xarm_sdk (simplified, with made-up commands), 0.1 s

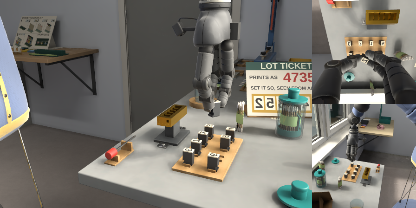R 685 11 133, 1 0 -100, 37 93 0, 10, tips 0 -18 176, 15 13 177, -15 18 179. Camera 669 -583 311, -16 94 -31, 99 16 -2
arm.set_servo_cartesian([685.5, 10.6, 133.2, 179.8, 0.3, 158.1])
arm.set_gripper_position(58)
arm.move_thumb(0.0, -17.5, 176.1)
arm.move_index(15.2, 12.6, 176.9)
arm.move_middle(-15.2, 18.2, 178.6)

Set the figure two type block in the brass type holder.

arm.set_servo_cartesian([671.0, 29.5, 136.0, 180.1, 0.0, 182.1])
arm.set_gripper_position(0)
arm.move_thumb(0.0, -14.7, 175.0)
arm.move_index(15.2, 13.1, 177.1)
arm.move_middle(-15.2, 11.2, 176.6)
